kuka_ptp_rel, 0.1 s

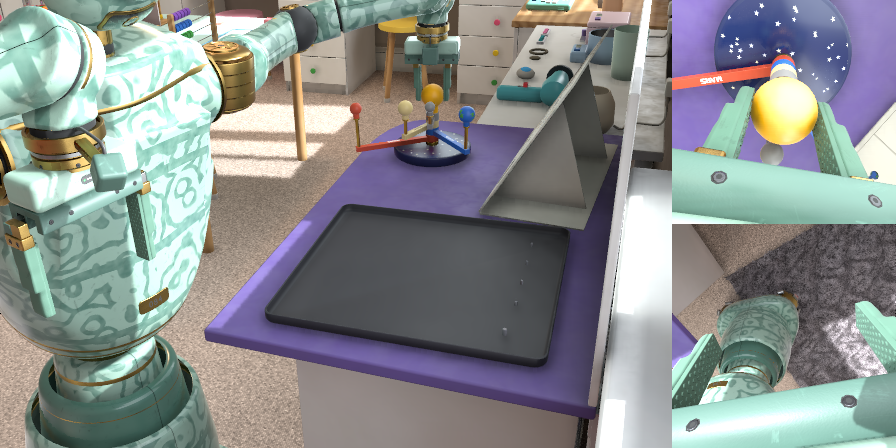R joints 141 59 -97 114 -108 128 -168, 450 -237 295, 0 0 -100, 0 -100 0, 110. L joints 102 113 -78 70 128 -120 111, 223 788 135, 1 0 -100, 92 40 1, 48. Torso joints 208. Base. Camera 1030 -596 671, -55 69 -47, 80 60 -5

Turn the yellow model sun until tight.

R: PTP_REL {A1 0.02, A2 -0.05, A3 0.03, A4 0.03, A5 0.02, A6 0.01, A7 0.07}
L: PTP_REL {A1 0.93, A2 -0.19, A3 -0.22, A4 -0.47, A5 -0.16, A6 -0.60, A7 -9.32}
L: GRIP(43.3)
